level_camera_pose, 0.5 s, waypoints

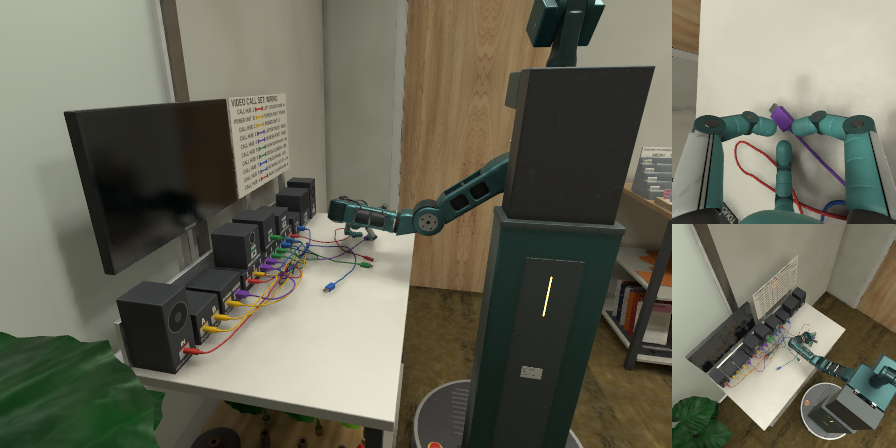R 103 511 1257, 29 81 50, -42 58 -70, 21, tips 0 -18 137, 16 10 136, -17 10 136. Base. Camera 535, 0 35 94, 100 1 0
R526628564529581550458558430021t500500500i500500500m500500500 B500500500

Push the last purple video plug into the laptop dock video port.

R526632565533581548454558433012t500505500i496498500m504498500
